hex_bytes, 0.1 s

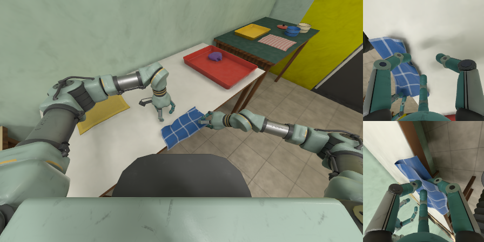R 121 563 402, -60 65 46, -27 38 -88, 15, tips 0 -13 147, 15 8 147, -15 9 147. L -97 517 415, 0 100 0, -80 0 60, 59, tips 0 38 147, 33 -19 147, -32 -19 147. Base. Head 0 54. Camera 588, 0 82 58, 100 0 0

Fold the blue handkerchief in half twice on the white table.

80E8098027EE811808F3D8008148007E57F680080E7FA800800800800800800800950800800800800800800800800800800800800800800
